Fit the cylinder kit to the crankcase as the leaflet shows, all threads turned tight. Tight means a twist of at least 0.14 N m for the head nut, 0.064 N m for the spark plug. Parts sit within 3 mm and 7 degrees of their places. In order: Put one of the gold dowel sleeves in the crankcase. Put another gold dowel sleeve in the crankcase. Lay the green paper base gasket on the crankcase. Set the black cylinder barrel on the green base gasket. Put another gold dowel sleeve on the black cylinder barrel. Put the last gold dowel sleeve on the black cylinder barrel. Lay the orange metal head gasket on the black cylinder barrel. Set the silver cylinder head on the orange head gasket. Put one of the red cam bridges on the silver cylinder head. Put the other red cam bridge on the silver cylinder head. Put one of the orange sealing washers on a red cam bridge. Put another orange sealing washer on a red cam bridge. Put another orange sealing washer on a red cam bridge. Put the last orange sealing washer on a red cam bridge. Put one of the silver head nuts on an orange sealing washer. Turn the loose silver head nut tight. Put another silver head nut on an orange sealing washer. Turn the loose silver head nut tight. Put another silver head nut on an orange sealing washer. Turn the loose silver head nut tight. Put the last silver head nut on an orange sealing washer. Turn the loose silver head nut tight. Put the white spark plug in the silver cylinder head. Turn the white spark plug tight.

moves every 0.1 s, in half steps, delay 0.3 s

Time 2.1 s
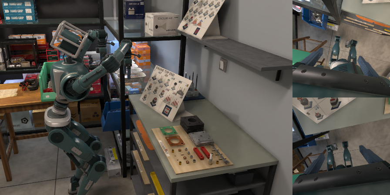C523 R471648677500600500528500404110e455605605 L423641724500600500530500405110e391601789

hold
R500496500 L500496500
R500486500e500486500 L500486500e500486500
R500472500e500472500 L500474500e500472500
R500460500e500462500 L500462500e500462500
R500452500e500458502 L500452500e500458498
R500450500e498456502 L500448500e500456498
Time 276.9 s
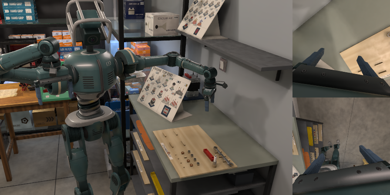C523 R413611490500600500418500443110e345585502 L600675608512599507460511409104e548615660

L477532380492464493500
L479532380492462493500
L479532378492460493500
L479532378492464493500
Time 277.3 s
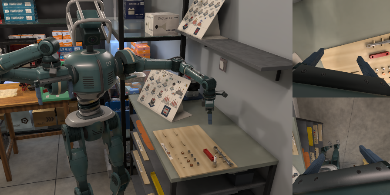C523 R413611490500600500418500443110e345585502 L596682582516599506487508401104e554619641

L479534382492470493500
L482542394494474494500
L484550413494476496500
L492550445496486498500
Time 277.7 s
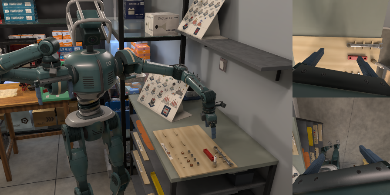C523 R413611490500600500418500443110e345585502 L592689556519598505515503401104e553625618

L498544478e486512467
L502526496e495504492
hold
hold
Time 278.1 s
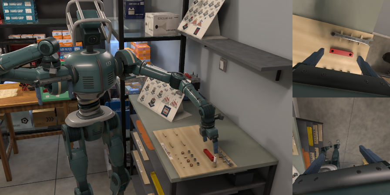C523 R413611489500600500418500443110e345585502 L589700540520598506528500404104e548630603

hold
hold
hold
hold
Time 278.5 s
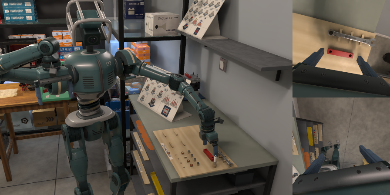C523 R413611490500600500418500443110e345585502 L589702540520598505528499404104e548630603

hold
hold
L500500502
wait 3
L496514500
L496528500
L498530500
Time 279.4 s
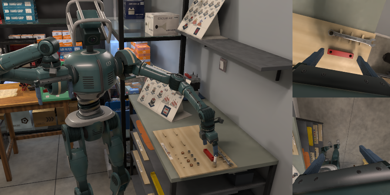C523 R413611490500600500418500443110e345585502 L589702540520598505528499404104e548630603

L498524500
L498520500
L500518500
hold
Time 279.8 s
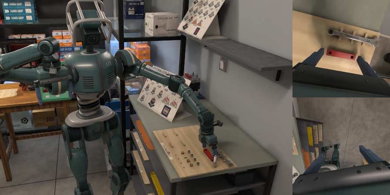C523 R413611490500600500418500443110e345585502 L588707540520598505528499404104e547633602

hold
L500500500
L500500500502498500485
hold
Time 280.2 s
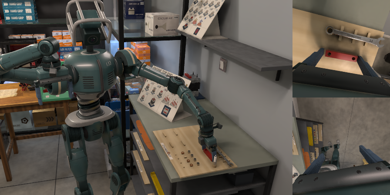C523 R413611490500600500418500443110e345585502 L588710540520598505528499404104e547634601

L500500500500500500500
hold
hold
hold
L500492500
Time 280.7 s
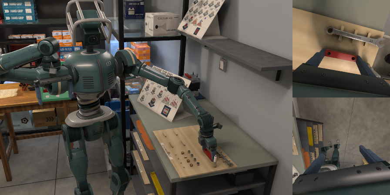C523 R413611490500600500418500443110e345585502 L588710540520598506528500404093e546634601

L500476500
L502464500
L500464500
L500474500
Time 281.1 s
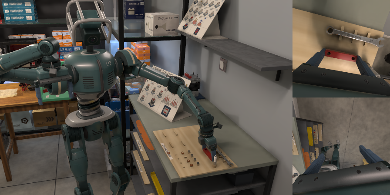C523 R413611490500600500418500443110e345585502 L588708540520598506528500404093e547633602

L500488500
hold
hold
hold
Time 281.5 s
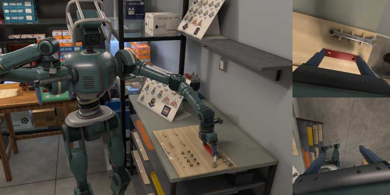C523 R413611490500600500418500443110e345585502 L589702540520598506528500404093e548631603

hold
B497501500
B488504500
B475509500
B462513500
B452517500
B445519500
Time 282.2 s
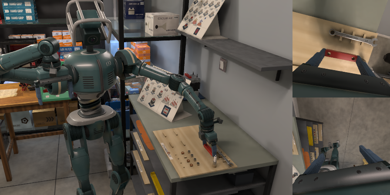C523 R413612492500600501418500443110e344585507 L588703543520598506528500404093e547631608

B442520500
B442520500
B445520500
B451517500
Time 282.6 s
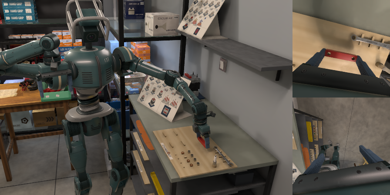C523 R406611514500600501418500443110e337585530 L581702565520598506528500404093e540631631

B460514500
B471510500
B484506500
hold
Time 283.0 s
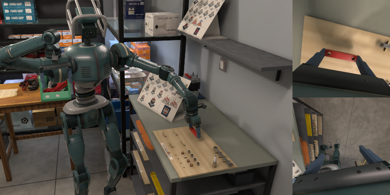C523 R400611538500600500418500443110e331585552 L575702589520598505528500404093e534631653

hold
hold
hold
hold
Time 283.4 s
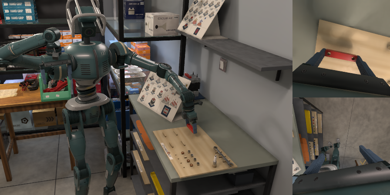C523 R398611544500600500418500443110e330585556 L573702595520598505528500404093e533631658

hold
hold
L509486519502500502500
L517468541
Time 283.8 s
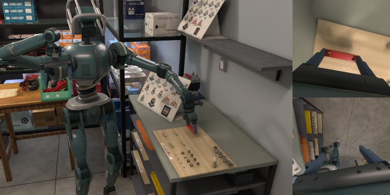C523 R398611544500600500418500443110e330585556 L573702594520598506528500404093e533631657

L528450562502502504500
L534438579504502506500
L540430589505502508500
L541428595505504508500
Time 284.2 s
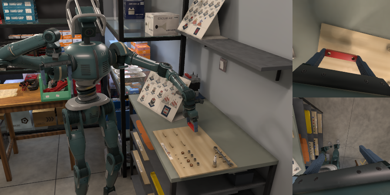C523 R398611544500600501418500443110e330585556 L576698600519598507528501404093e536628665

L543426595507504509500
L543428597508504507500
L541432599508504507500e504464554
L538440605508504507500
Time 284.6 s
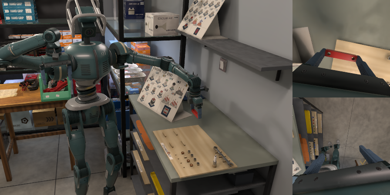C523 R398611544500600501418500443110e330585556 L584683620514599510525506403093e539621680

L534448611508502503500
L530458614508502497500
L523470620507502492500
L519480626507500490500
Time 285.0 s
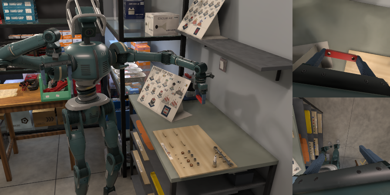C523 R398611544500600501418500443110e330585556 L593669642510598515522512403093e539615693

L515486627507500490500
L515486627507502488500
L515486625507502482500
L515484627510500479500
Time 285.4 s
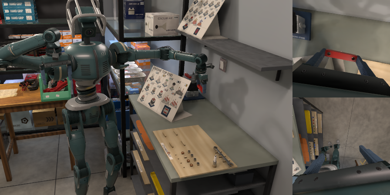C523 R398611544500600501418500443110e330585556 L597662668515597520522516404093e534613711

L515484629512498477500
L517482630512498475500
L515486629512500473500e443492570
L511490627510500477500e439498564
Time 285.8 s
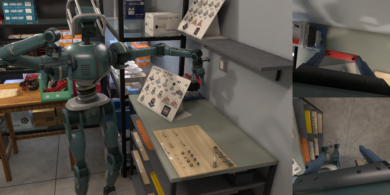C523 R398611544500600501418500443110e330585556 L600659696528592526524519405093e524611730

L505496623494500494500
L499504618479498512500
L494510612468496526500
L491512600464498529500
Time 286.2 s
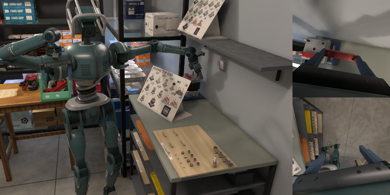C523 R398611544500600500418500443110e330585556 L602656723543585532527521406093e512610743

L493508574470500524500
L494506548481500517500
L496504522
L497500508
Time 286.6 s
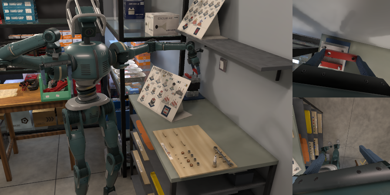C523 R398611544500600500418500443110e330585556 L600658747526596511527503404093e513611742

hold
L500500500500500500500
hold
hold
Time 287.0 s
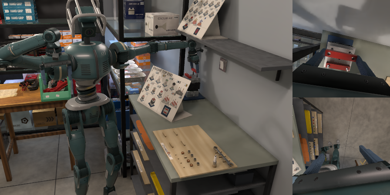C523 R398611544500600500418500443110e330585556 L600659751521598505527499404093e514611741

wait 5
L502502500
L506506498502498500500
L506508498
L502508500
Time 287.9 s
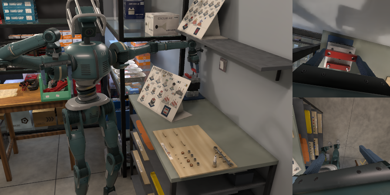C523 R398611544500600500418500443110e330585556 L600659751521598505527499404093e515611740

L500506500
L500506500
L500506500
L500506500
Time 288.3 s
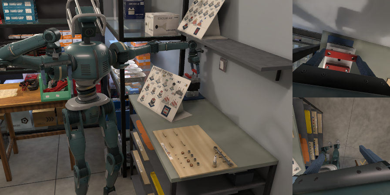C523 R398611544500600500418500443110e330585556 L601661751520598506527500404093e515611740

L500506500
L498506500
L498506500
L500508500
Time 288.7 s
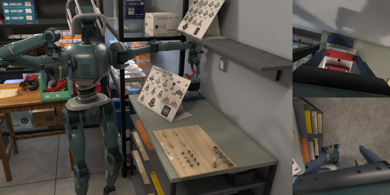C523 R398611544500600500418500443110e330585556 L601662751521598506527500404093e515611740

L500510500
L500510500
L500508500
L500508500
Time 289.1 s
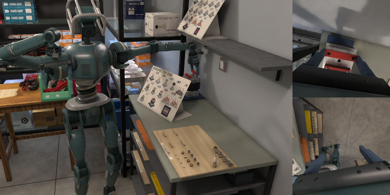C523 R398611544500600500418500443110e330585556 L601664751520598506527500404093e515612740

L500510500
L500510500
L500510500
L500508500
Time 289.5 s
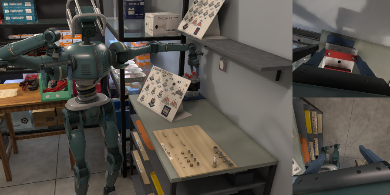C523 R398611544500600500418500443110e330585556 L601666751520598506527500404093e515612740

L500506500
hold
hold
L500502500500500500510
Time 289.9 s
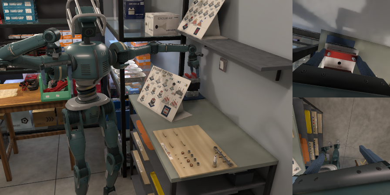C523 R398611544500600500418500443110e330585556 L601668751520598506527500404093e515612740

L500502500500500500509
L500500500
hold
L500498500
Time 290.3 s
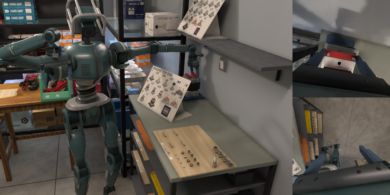C523 R398611544500600500418500443110e330585556 L601668751520598506527500404103e515612740

L500480498
L500456498500500500460
L499450488514500497460
L498460474531502490460
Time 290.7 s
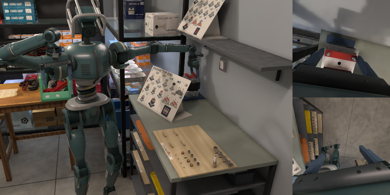C523 R398611544500600500418500443110e330585556 L601668751520598506527500404102e515612740

L499476458539504487460
L500488450535504489460
L500496450514502495460
L499502458492500503467
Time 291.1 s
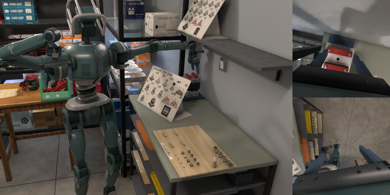C523 R398611544500600500418500443110e330585556 L601658747525595520527513405071e512609742

L498502474488500505500
hold
L500500498
hold
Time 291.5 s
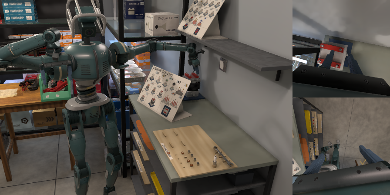C523 R398611544500600500418500443110e330585556 L601657737528592526526519405035e513609741

hold
hold
B503499500
B513496500
L500500498 B528490501
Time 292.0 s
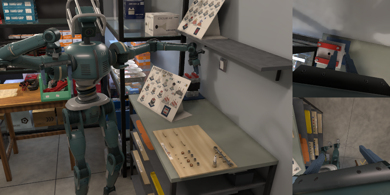C523 R398611544500600500418500443110e330585556 L601657736527593525526518405024e514609741

B541486501
L501500492500500500500 B548483501
B547484500
B539486500
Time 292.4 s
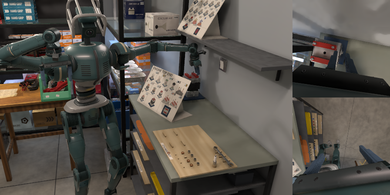C523 R401611534500600500418500443110e333585545 L603658727527593525526518405024e516609731

L500500504 B525491501
B510497501
hold
hold
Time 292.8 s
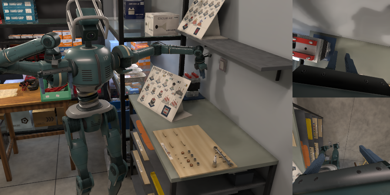C523 R407612515500600501418500443110e338585528 L608658708527593525526518405024e521609714

hold
hold
hold
hold
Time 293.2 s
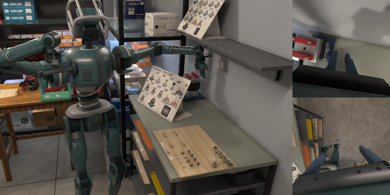C523 R407611516500600500418500443110e338585528 L608658710527593525526518405024e521609714

hold
hold
L494504473500500502500
L486510443498500506500
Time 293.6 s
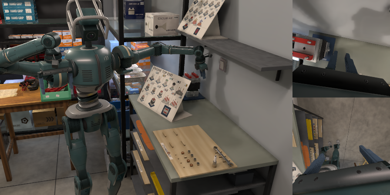C523 R407611516500600500418500443110e338585528 L608658709527593525526518405024e521609714

L481512408497500510500
L474510386497500512500
L469506371495502512500
L470502369493500512500
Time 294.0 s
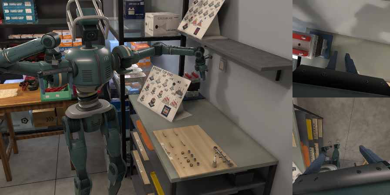C523 R407611516500600500418500443110e338585528 L606659698524594524526517405024e523609712

L468500369493500512500
L466504367495500512500
L464510369495500508500
L463516371
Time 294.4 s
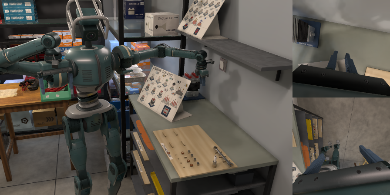C523 R407611516500600500418500443110e338585528 L600660670516597520524516404024e531610704

L461522375496498500500
L459528375
L459530377496498498500
L457532377e527510428
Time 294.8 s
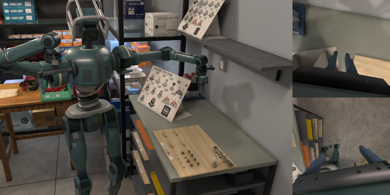C523 R407611516500600500418500443110e338585528 L592664642513598517524514404024e539613691

L455534378496498496500
L455534378496498496500
L453540380496498496500
L453540382494498496500
